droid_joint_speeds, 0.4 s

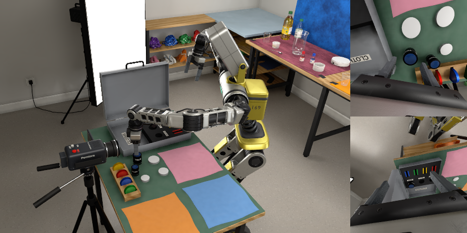R joints 150 61 -102 135 -51 88 -135, 267 -176 283, 22 13 -97, -49 87 1, 110. L joints 106 41 -115 74 -74 80 -148, 536 280 90, 0 0 -100, -4 100 0, 63. Torso joints 314. Base. Camera 350 1597 1130, 0 -84 -54, -100 -2 3

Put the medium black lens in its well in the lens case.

[0.00, 0.00, 0.00, 0.00, 0.00, 0.00, 0.00, 0.00, -0.16, 0.01, -0.03, -0.02, -0.08, -0.16, 0.00, 0.43, 0.000, 0.000, 0.000, 0.000]
